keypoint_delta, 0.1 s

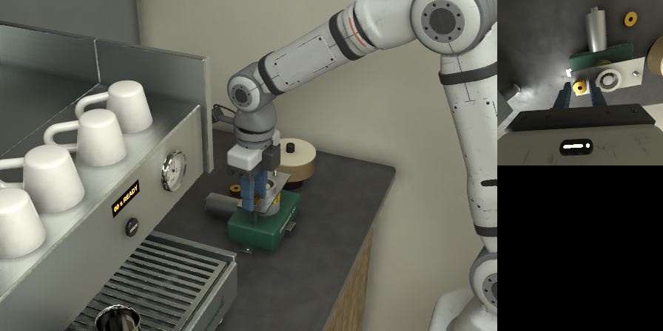R 7 761 1076, 0 100 0, 50 0 87, 34. Base. Camera 864, 0 54 84, 100 0 0

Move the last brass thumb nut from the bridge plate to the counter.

R500500500509500518491500482 B500500500
